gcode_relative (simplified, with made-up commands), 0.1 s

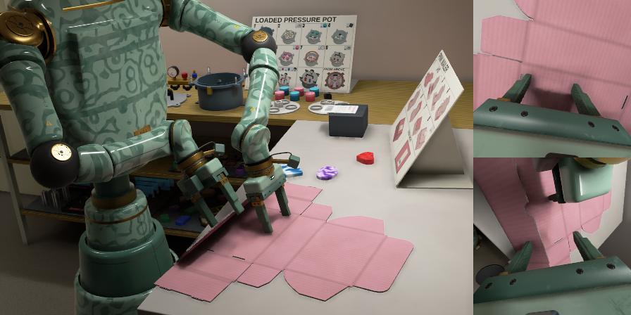R 438 -74 853, 57 1 -82, 82 2 57, 80. L 499 46 797, 27 1 -96, 4 -100 0, 80. Base. Camera 1154 -1006 1480, -54 75 -38, 83 55 -8

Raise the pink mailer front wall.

T1 G91 G1 X3.1 Y-0.1 Z-6.3 A0.0 B0.0 C0.0 S80.1
T2 G91 G1 X0.0 Y0.0 Z0.0 A0.0 B0.0 C0.0 S80.0
